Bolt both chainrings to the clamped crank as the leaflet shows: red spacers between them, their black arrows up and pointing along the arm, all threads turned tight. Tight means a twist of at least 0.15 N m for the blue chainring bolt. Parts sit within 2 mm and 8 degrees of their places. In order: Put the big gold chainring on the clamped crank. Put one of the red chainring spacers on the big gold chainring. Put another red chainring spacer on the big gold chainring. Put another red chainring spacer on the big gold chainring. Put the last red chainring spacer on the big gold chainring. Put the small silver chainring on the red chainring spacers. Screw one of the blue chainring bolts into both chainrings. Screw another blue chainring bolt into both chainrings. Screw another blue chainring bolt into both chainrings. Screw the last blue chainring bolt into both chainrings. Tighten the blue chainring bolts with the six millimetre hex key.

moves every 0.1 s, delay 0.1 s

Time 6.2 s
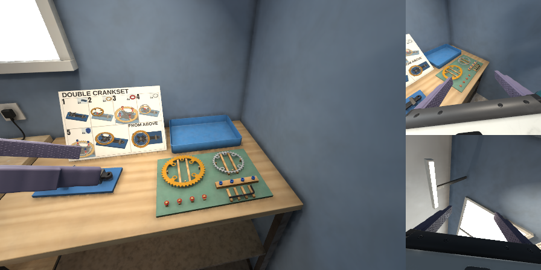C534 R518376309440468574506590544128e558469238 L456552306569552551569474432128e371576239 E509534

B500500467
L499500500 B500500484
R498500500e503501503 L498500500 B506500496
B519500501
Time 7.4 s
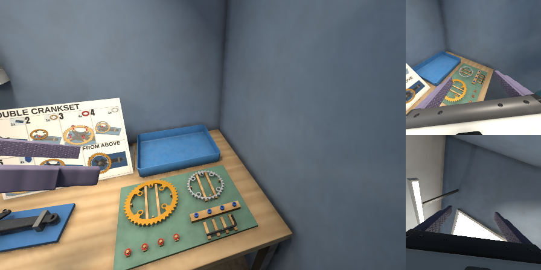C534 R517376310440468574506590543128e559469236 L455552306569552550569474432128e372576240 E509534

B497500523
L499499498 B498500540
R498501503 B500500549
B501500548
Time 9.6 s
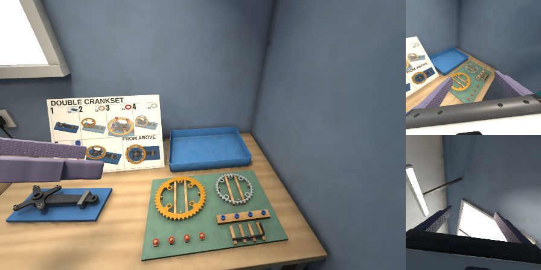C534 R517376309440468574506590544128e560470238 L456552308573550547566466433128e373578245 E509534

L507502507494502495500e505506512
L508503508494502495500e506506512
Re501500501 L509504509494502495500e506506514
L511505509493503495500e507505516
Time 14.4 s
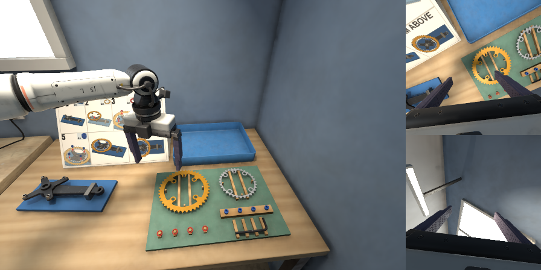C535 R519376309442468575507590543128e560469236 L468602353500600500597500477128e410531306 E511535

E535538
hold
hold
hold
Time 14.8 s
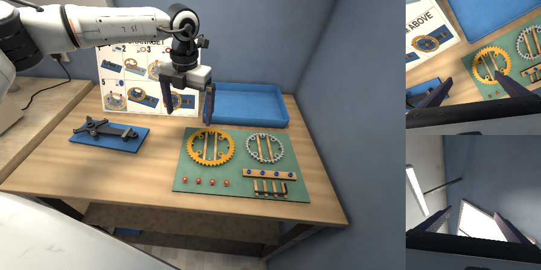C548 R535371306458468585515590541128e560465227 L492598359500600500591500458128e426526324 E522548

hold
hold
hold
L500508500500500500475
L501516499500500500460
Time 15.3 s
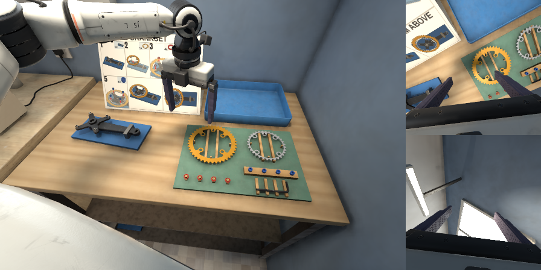C548 R535371306459468585515590541128e560465226 L493598359500600500590500457128e427526325 E522548

L501520499500500500460
L501521499500500499460
L501521500500500499460
L500520500500500500460
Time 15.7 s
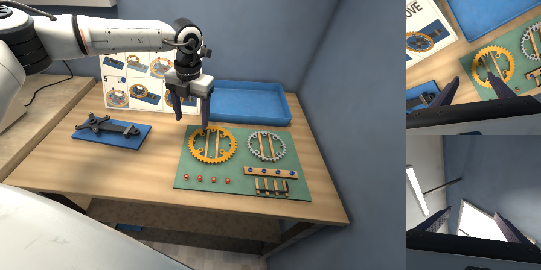C548 R535371306459468585515590541128e560465226 L494607358500600500590500457076e427530325 E522548

L501519500500500500460
L501516499
L500508500
L500502500
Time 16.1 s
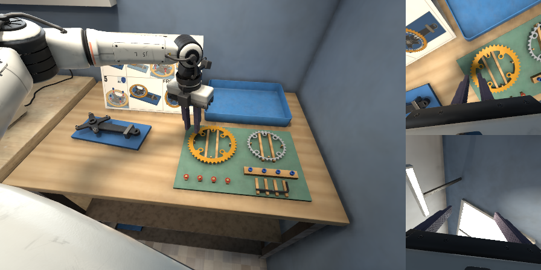C548 R535371306459468585515590541128e560465226 L494615358500600500590500457025e428534326 E522548

hold
hold
L500507500
L500513500
L500514500
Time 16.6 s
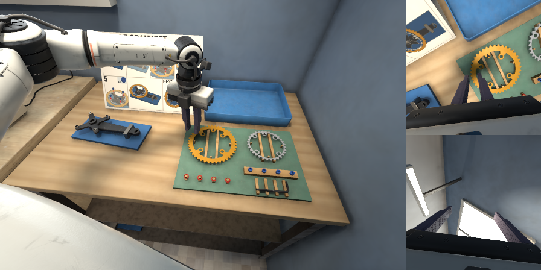C548 R535371306459468585515590541128e560465226 L494616358500600500590500457025e428535326 E522548

L500512501
L499512500
L500510500
L500507500
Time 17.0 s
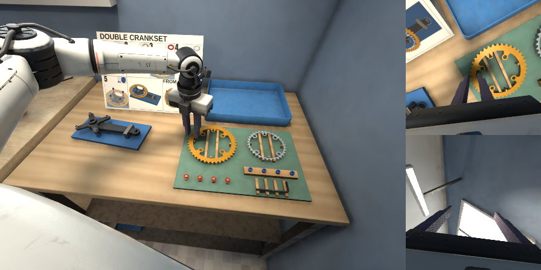C548 R535371306459468585515590541128e560465226 L494622358500600500590500457025e428537326 E522548

L500504500
hold
hold
L500500500500500501475
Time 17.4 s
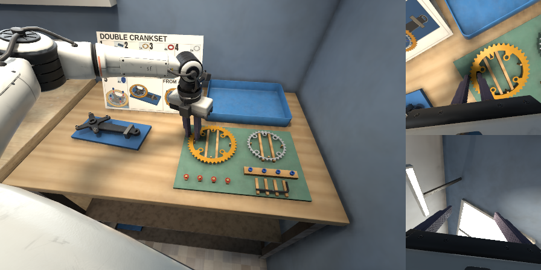C548 R535371306459468585515590541128e560465226 L494624358500600500590500457025e429538326 E522548

hold
hold
hold
hold
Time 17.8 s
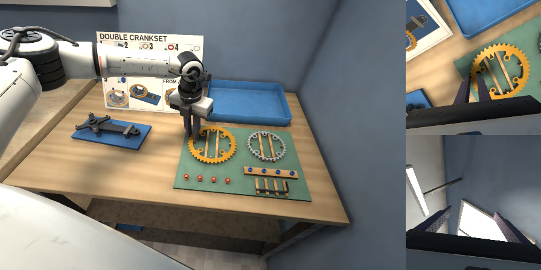C548 R535371306459468585515590541128e560465226 L494624358499600500591500457018e429538326 E522548

hold
L500490500
L499478500
L495467502
L489461503500501500500e488480496
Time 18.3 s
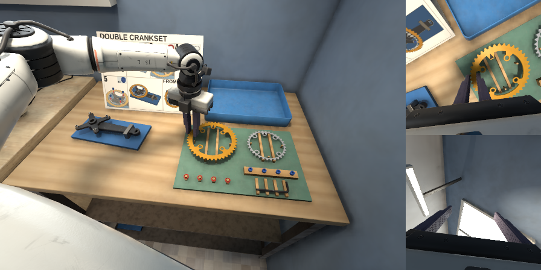C548 R535371306459468585515590541128e560465226 L493618358499600500590501457018e428536326 E522548

L484466505500505500500
L481476506500510500500
L478485506500514500500
L476490507500517500500
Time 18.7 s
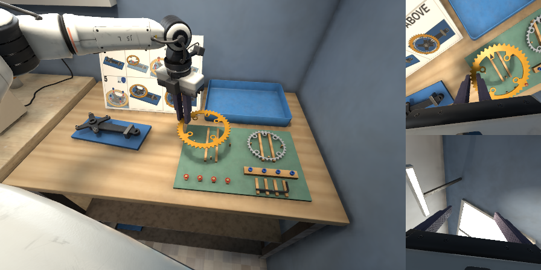C548 R535371306459468585515590541128e560465226 L486605361500600501585501448018e422530324 E522548

L473493509500518500500
L470496510500517500500
L469498510500517500500
L468499510500518500500
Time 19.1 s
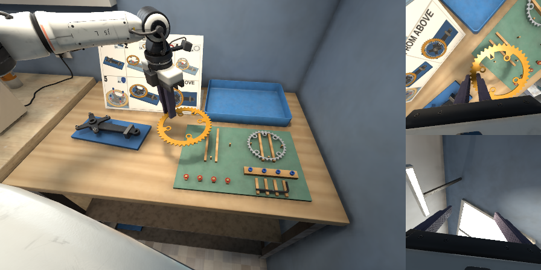C548 R535371306459468585515590541128e560465226 L473602365500600501568501427018e414530321 E522548

L468499510500518501500
L468499510500517501500
L467500510500517500500
L467500510500517500500
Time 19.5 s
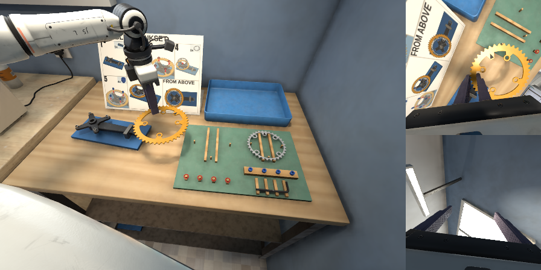C548 R535371306459468585515590541128e560465226 L459601369500600501545501411018e406531317 E522548

L467499510500518500500
L468499510500518500500e490499493
L468499510500517501500
L468499510500517501500
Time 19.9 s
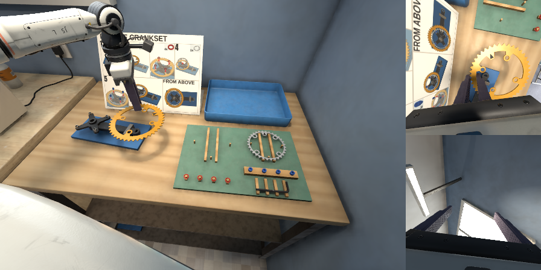C548 R535371306459468585515590541128e560465226 L446601373501600501523501403018e400532313 E522548

L468499511500518500500
L468499511500518500500
L467499510500518500500
L467499509500518501500
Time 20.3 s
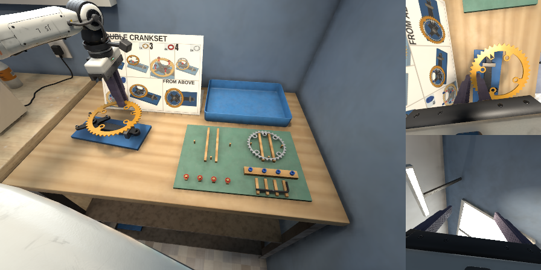C548 R535371306459468585515590541128e560465226 L430601379501600501492501400018e397533311 E522548

L468499510500517501500
L468499510500517500500
L472502509500518500500
L477506507501517501500
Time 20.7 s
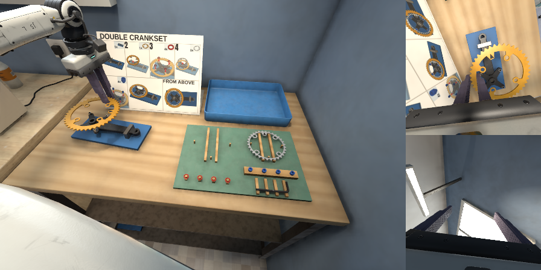C548 R535371306459468585515590541128e560465226 L415601383501600500465501406018e396534310 E522548

L487508505501514501500
L495509502500510501500
L499507500
L500504500500501500500
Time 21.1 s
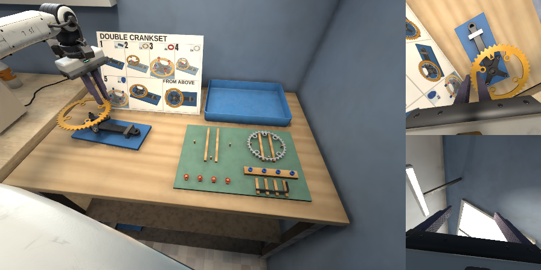C548 R535371306459468585515590541128e560465226 L411604385501600501448501414018e396535310 E522548

L500502500
L500501500
hold
hold
L500508501
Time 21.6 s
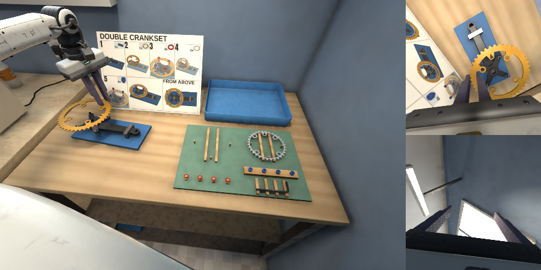C548 R535371306459468585515590541128e560465226 L411605385501600501448501415018e396535310 E522548

L500517503
L501518504
L501514504500501500500
L500508502
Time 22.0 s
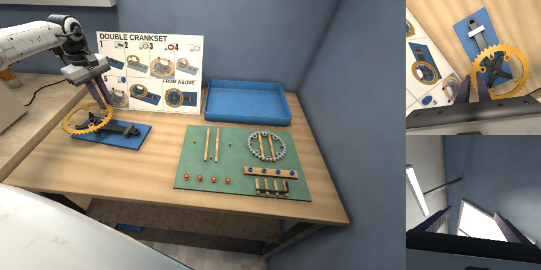C548 R535371306459468585515590541128e560465226 L411611386501600501448501414018e397537311 E522548

hold
hold
hold
L500502499
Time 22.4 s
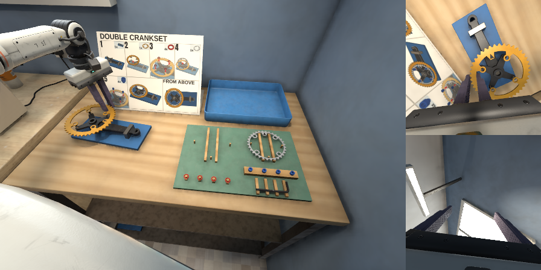C548 R535371306459468585515590541128e560465226 L411613386501600501447501415018e398538312 E522548

L500504499500499500500
L500504500
L500503500
L500502499
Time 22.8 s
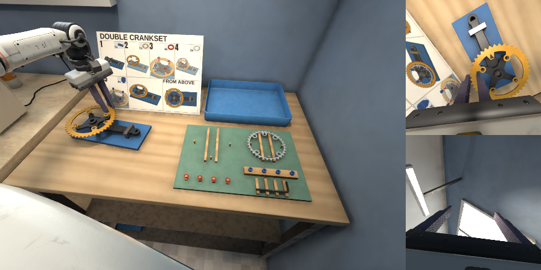C548 R535371306459468585515590541128e560465226 L411615386501600501448501414018e398538312 E522548

hold
L500500500
L501500501
hold
L501500499
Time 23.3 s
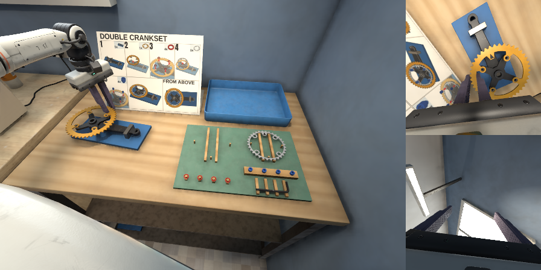C548 R535371306459468585515590541128e560465226 L411615386501600501448501414018e398539312 E522548

L500500500
L498500501
L499501500
Le501496501
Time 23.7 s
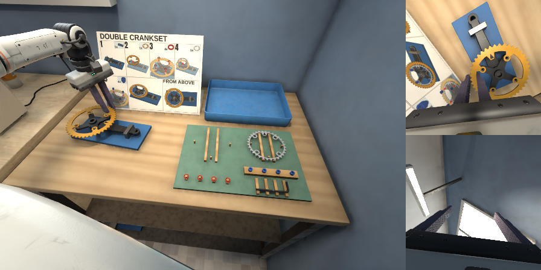C548 R535371306459468585515590541128e560465226 L411615386501600501448501414018e398539312 E522548

hold
hold
hold
L500501499
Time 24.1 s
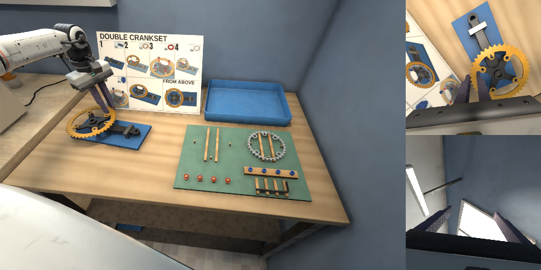C548 R535371306459468585515590541128e560465226 L411615386501600501448501414018e398538312 E522548

L500503499
L500504500
L500504500500500500510
L500502500500500500506
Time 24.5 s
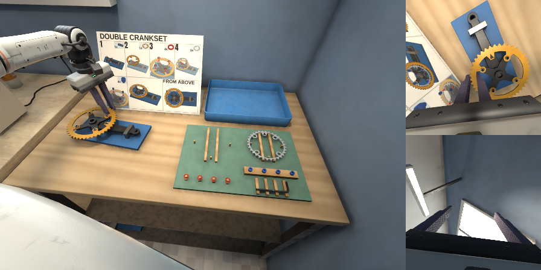C548 R535371306459468585515590541128e560465226 L411617386501600501448501414018e398538312 E522548

hold
hold
hold
hold
L501490500
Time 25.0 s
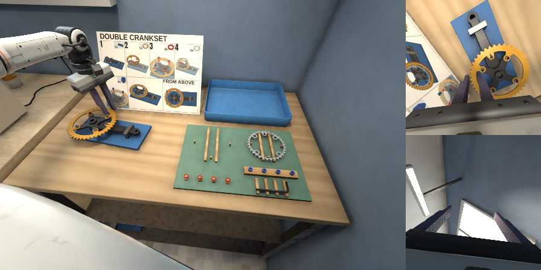C548 R535371306459468585515590541128e560465226 L411617386501600501448501414024e398538312 E522548

L502478499
L506471496499498500500
L512471492499495499500
L516479490499489498500
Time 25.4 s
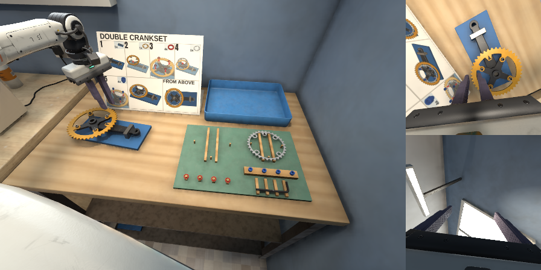C548 R535371306459468585515590541128e560465226 L413607385501600501450501413024e397536311 E522548

L518488489498484497500
L521495487498483497500
L524498485499482497500
L525499484499482496500
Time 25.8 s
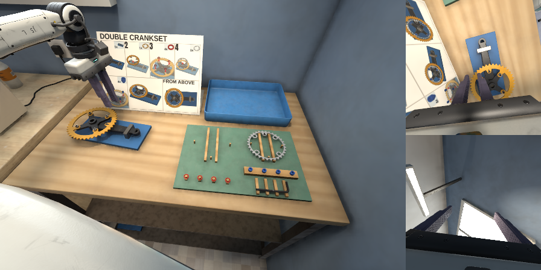C548 R535371306459468585515590541128e560465226 L422603379505600500472501404024e395534309 E522548

L526500484499482496500
L526500484499482496500
L526500484500482496500
L525500484500482496500
